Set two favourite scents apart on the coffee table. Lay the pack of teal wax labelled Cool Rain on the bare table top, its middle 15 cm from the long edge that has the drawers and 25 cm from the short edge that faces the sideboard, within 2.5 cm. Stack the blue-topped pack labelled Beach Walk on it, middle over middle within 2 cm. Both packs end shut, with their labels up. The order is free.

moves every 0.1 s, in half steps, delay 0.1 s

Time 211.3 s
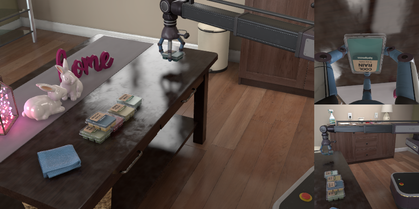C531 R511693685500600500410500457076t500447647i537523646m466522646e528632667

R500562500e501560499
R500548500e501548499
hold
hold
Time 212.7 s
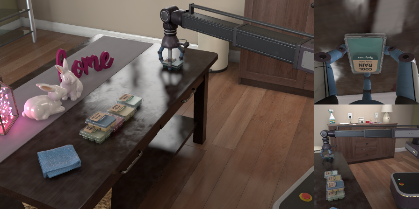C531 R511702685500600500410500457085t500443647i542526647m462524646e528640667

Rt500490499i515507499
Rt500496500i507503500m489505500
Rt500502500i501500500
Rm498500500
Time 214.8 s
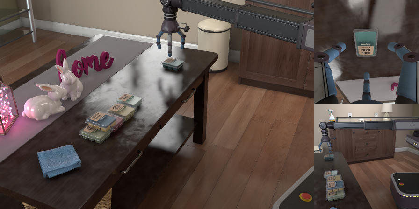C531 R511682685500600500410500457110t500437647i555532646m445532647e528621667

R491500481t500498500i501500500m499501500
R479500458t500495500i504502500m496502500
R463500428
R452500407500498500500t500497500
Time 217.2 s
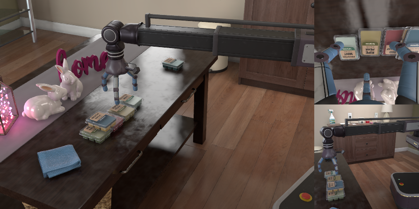C531 R455682574500600501412500452119t500432647i559534647m442533647e479621567

R436500372499496501500
R440500382
R451500400
R462500421
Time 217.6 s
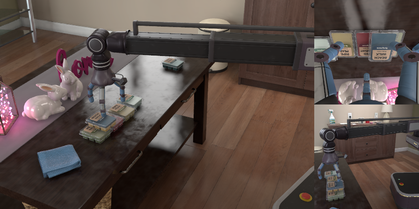C531 R446682554500600500413500451119t500432647i559534647m442533647e470621550

R475500450
R486500476499500499500
R495500493
hold
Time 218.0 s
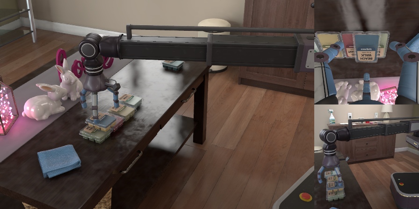C531 R442682548500600500413500451119t500432647i559534647m442533647e467621544

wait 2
R500510500e501510499
R500528500e501528499
R500546500e501544499
R500558500e501556499
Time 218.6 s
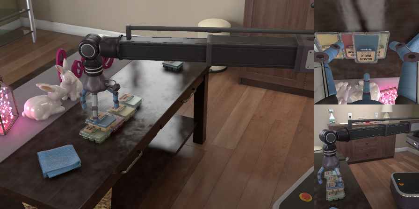C531 R442685548500600500413500451119t500432647i559534647m442533647e467624544

R500558500e501558499
R500548500e501548499
hold
hold
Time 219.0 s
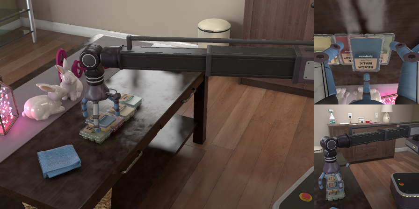C531 R442693548500600500413500451119t500432647i559534647m442533647e467632544

hold
hold
Rt500506500i497498500m503499500
Rt500511500i492495500m508496500
Rt500513500i489494500m510494500
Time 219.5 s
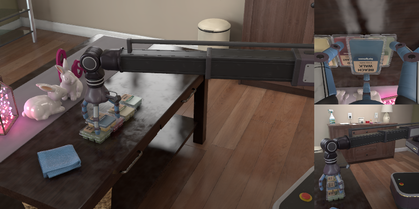C531 R442694548500600500413500451115t500435647i557533646m443533647e467633544

Ri489494500m510494500
Ri489494500m510494500
Rt500502500i489494500m510494500
Rt500504500i490494500m510494500
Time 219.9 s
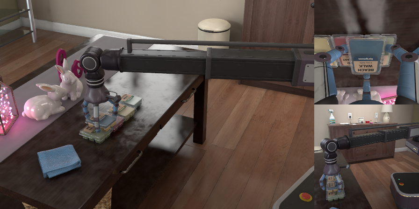C531 R442694548500600500413500451089t500446647i544526646m455526647e467633544

Rt500507500i501500500m504497500
Rt500498500i499499500m501500500
Rt500501500i494496499m505498499
Rt500503499i487492498m509495498
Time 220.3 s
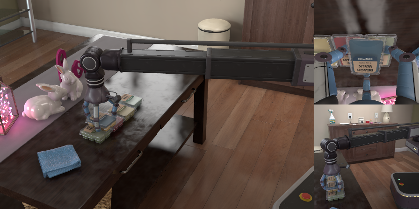C531 R442694548500600500413500451084t500446647i542525647m460524647e467633544

Rt500508499i487492498m511493498
Ri490494499
Rt500508500i492494499m508496499
hold
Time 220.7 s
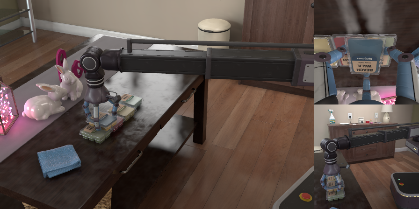C531 R442694548500600500413500451077t500447646i538523646m463521646e467633544

Ri492493498
Rm507496499
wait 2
R500494500
R500480500e501480499
R500464500i492492499m506496499e501464499
